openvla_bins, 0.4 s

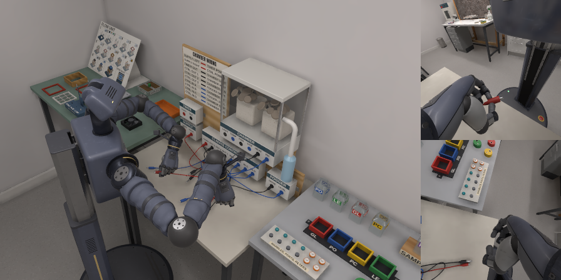R 58 226 1470, -9 36 93, 41 86 -30, 9, tips 18 30 106, 18 64 108, 7 43 74, -10 40 66, -22 39 60. L -244 166 1765, -46 74 50, -12 -61 78, 2, tips 19 -34 106, 19 -57 107, 7 -46 61, -10 -44 54, -23 -43 49. Base. Camera 2133, 1 -79 -61

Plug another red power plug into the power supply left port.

128 128 128 128 128 128 25 128 128 128 128 128 128 128 128 128 128 128 128 128 128 128 119 118 138 130 137 133 0 128 128 128 128 128 128 128 129 129 128 128 128 128 128 128 128 128 128
